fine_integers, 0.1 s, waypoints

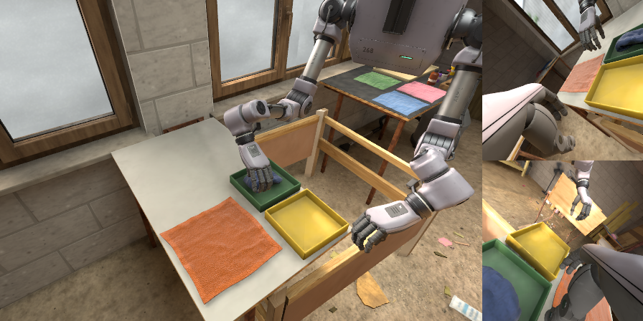R 548 -180 119, 9 3 -100, 23 97 5, 74, tips 15 2 125, 25 91 126, 5 91 125, -15 91 122, -38 93 107. L 578 194 149, 24 -6 -97, -63 75 -21, 37, tips 15 -21 125, 23 -73 125, 5 -73 125, -13 -74 122, -34 -73 109. Base. Camera 1113 209 759, -60 -49 -63, -63 78 0
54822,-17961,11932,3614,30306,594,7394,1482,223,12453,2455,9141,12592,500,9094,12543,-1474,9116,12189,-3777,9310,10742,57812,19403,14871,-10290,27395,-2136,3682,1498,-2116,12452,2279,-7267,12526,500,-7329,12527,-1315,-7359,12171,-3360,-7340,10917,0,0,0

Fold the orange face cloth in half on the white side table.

63809,-14405,13541,2775,29573,866,4263,1484,1898,12456,2304,7587,12537,500,7288,12547,-1316,7382,12190,-3479,7962,10916,64551,14469,14333,-4564,29054,-1214,3782,1505,-2004,12470,2292,-7303,12532,500,-7336,12534,-1359,-7338,12170,-3381,-7318,10917,-2,-8,0
